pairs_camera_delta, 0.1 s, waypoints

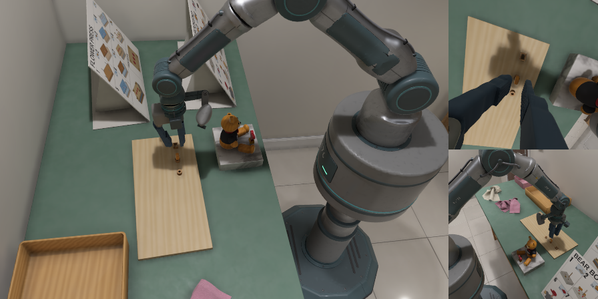R -137 -27 1148, 2 63 78, 98 -16 10, 22. Base. Camera 970, 5 -64 -77

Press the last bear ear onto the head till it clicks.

position x=-4 y=+9 z=+14 rotation rx=+0.0 ry=-0.7 rz=-0.1 | base forward=+1 left=+1 turn_left=+0.0
